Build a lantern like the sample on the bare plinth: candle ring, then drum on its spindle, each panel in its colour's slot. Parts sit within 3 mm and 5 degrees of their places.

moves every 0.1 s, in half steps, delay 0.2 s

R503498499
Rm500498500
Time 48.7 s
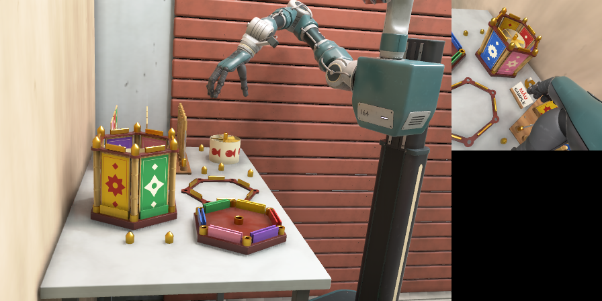C516 R508558607501600500416501446096t515488623i521606624m504606625r487607622l472604602e565494693

Ri498500500m500481499r500489501l500498501
Ri496500500m500456485r500458494l502476507
Ri495500500m502445462r502437467l506446496
Rm502459456r503449447l507439468
Ri498500500m502482469r502477457l505461455
Rl501488465
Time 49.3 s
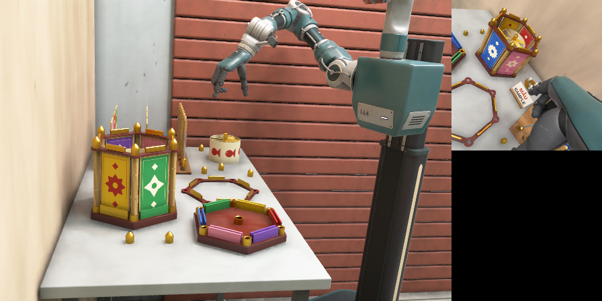C516 R508558607501600500416501446072t515488623i516604624m506545585r490540580l478541587e565494693

Rm500499494r500500496l500500486
Rm500500495r500500498l501500496
Rr500500498l501500498 B502502495
Rr500500498l501500498 B506507483
Rr500500498 B512514466
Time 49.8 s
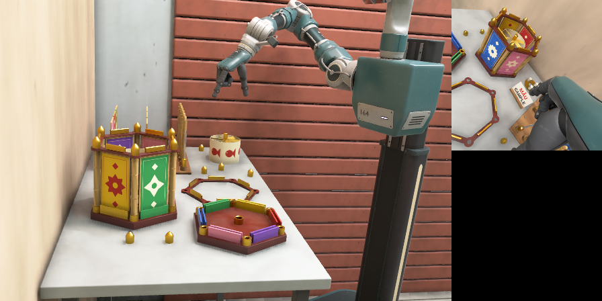C516 R507558607501600500415501447072t515488623i516605624m506544574r490540569l479538562e565494693

Rr500500498 B518521451
Rl500501499 B523526438
R502500496 B526529430
Rr500501499 B527530427
Rl500500499 B526529429
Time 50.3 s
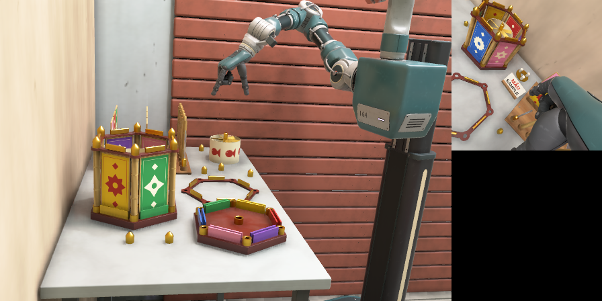C516 R508558617501600500407501464072t515488623i515605624m506544574r490540567l479539560e579493691

B524527434
B520522444
B515517458
B509510476
hold
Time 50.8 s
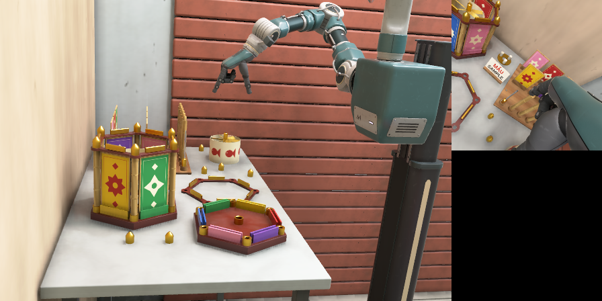C516 R509558627501600499401501484072t515488623i515605624m506544574r490540566l479539559e596494685

hold
hold
hold
hold
hold
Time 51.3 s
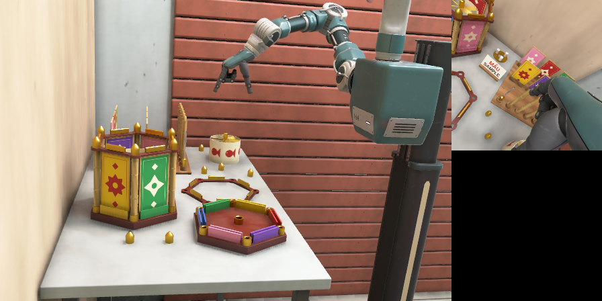C516 R509558628501600499401501484072t515488623i515605624m506544574r490540566l479539559e596494684

hold
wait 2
R502498501
R499496508499502502500
R497494516497504503500
R494494526494506504500e512532518
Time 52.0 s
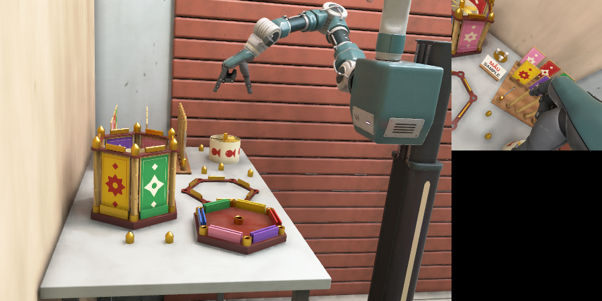C516 R509558628501600499401501484072t515488623i515605624m506544574r490540566l479539559e597494685

R491494531494506504500e513544525
R489494537492508503500e514550528
R490496539492508503500e514556528
R488500538490506502500e512566529
R486506538490504502500e506570526
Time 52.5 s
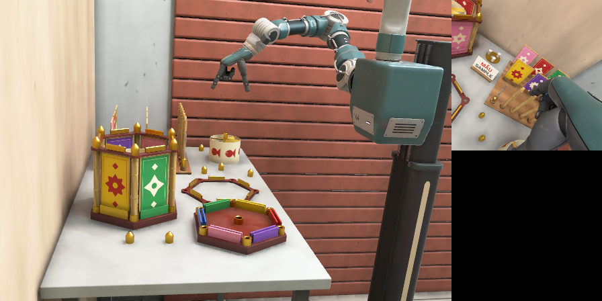C516 R506556637497600493400497491072t515488623i515605624m506544574r490540566l479539559e600504690

R482510532488504502500e499574523
R479514524488502502500e490576520
R475520513489498500500e478582517
R471522501489494500500e468578510
R466522488492490499500e457572504
